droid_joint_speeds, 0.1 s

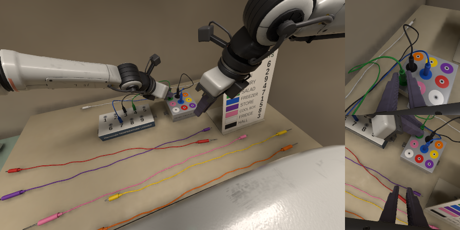R joints 139 60 -117 136 -74 75 51, 358 -201 1021, 25 9 -96, 35 -94 0, 18. L joints 106 4 -118 85 -102 26 44, 565 -156 941, 43 -56 -71, -79 -61 1, 18. Torso joints 338. Base. Camera 143 -26 1303, 61 -22 -76, -34 -94 0

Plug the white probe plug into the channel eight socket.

[0.01, 0.01, 0.00, 0.01, 0.00, 0.00, 0.01, 0.86, 0.17, 0.12, 0.03, 0.25, -0.03, 0.10, 0.10, 0.86, 0.002, 0.000, 0.000, 0.00]
